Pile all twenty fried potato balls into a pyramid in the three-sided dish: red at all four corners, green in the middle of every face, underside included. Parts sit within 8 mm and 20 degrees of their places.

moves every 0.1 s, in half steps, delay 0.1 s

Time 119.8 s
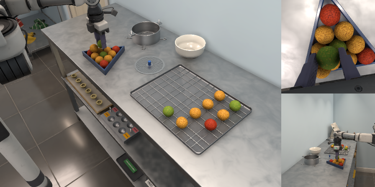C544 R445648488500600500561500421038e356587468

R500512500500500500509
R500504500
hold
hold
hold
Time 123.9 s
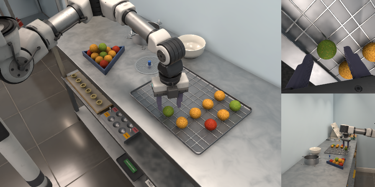C544 R513654391500600500599500514057e454580458

R500534500
R500524500
R500512500
hold
hold
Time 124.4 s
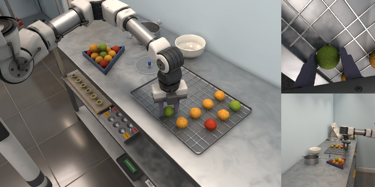C544 R513659390500600500599500514040e455583458

R500500500500500500496
hold
R500500500500500500495
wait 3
R500482500
R497460503
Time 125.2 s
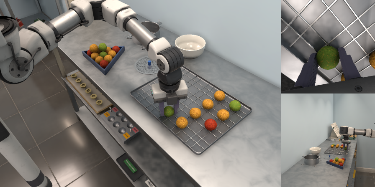C544 R513659390500600500599500514038e455583458

R484438518
R470428536
R452438559
R438458576
R430478587
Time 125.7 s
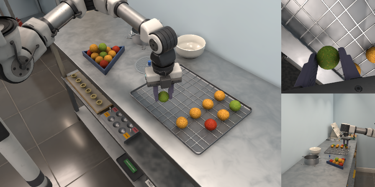C544 R505643400501600500599499514038e439574466

R428488587
R428492587e390504539
R428492587
R429492589500500502500
R427492589
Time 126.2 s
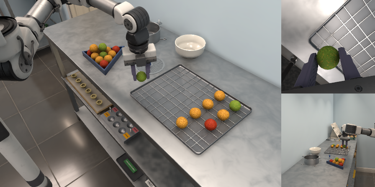C544 R486640423501600500599499514038e409574476

R426490588
R428490587
R428492587500498502500
R428492587
R427492589
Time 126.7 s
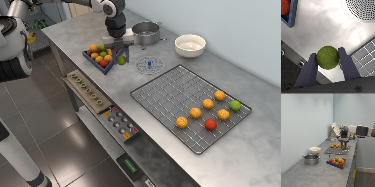C544 R467638447500600500599500514038e378575474

R427492589
R428492587
R430494585500500502500
R434500577
R444506567
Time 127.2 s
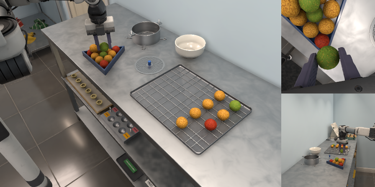C544 R450636468500600500599500514038e359576468

R464514546
R479518525
R492514510
hold
R500500500
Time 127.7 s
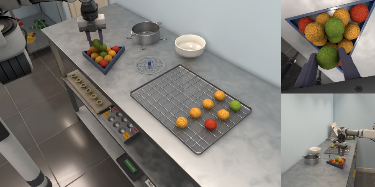C544 R441639479500600500599500514038e352579464

hold
R500502500
R500516500
R500530498
R500538498
R500540500
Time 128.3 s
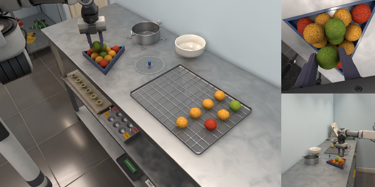C544 R441643479500600500599500514038e352582465

R500534500e503524503
R500524500500500500510
R500512500
hold
hold
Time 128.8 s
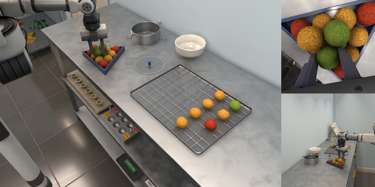C544 R441650479500600500599500514038e352585465

hold
R500500500
hold
hold
R500482500
R503464497
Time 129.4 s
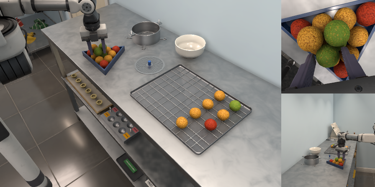C544 R441649479500600500599500514048e352584465

R523450484500496500500
R548450470500490500500
R572466456500484500500
R586486447500480500500
R591498441500480500500
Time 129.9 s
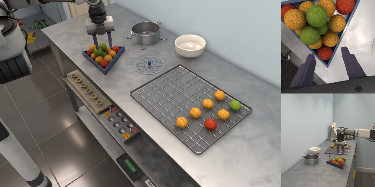C544 R453639471500600500597500523048e360579469

R591502441500480498509
R591504441500480498500
R593506441500480498500
R593504441500480498500
R591504441500480500500
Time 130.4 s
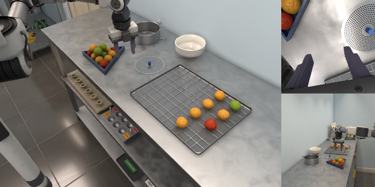C544 R479640454500600500590500543057e392576477

R591504441500480500500
R593504441500480498500
R591504441500480498500
R591506441500480498500
R591504441500480498500
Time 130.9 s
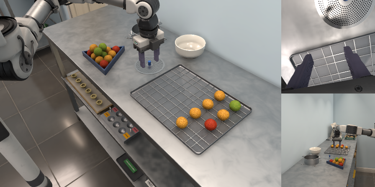C544 R504641438499600500581501559057e421575474

R591504441500480498500
R591504441502480500500
R591504441502480500500
R591504441500480498500
R591506443500478498500
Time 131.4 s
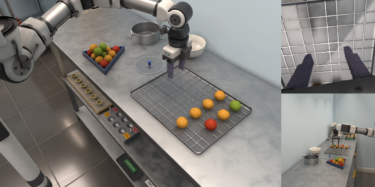C544 R526642424499600500569500572057e443576465

R591504443500478498500
R591504441500480498500
R591504441500480498500
R591504441501480498500
R591506443501480498500
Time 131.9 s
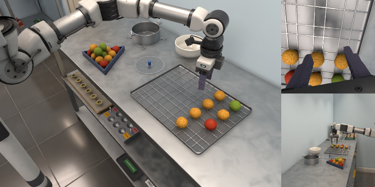C544 R550643408499600499554501584057e466579447

R587508444500480498500
R579512450500482498500
R566516459501486498500
R543520475501490498500
R524520488500494498500
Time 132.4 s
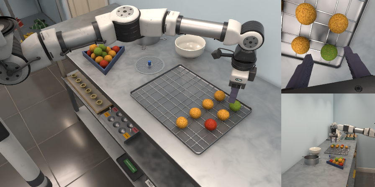C544 R571647394500600500539500592057e484586417

R510514498500496500500
hold
R502500501
hold
R500500500
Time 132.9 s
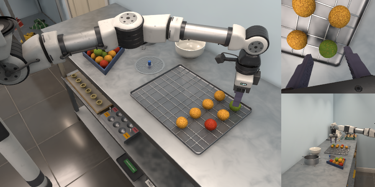C544 R573649394500600500537500593057e485587414

R500502500
R502512500
R505524497
R505536495
R501540498500500500483
R500534502
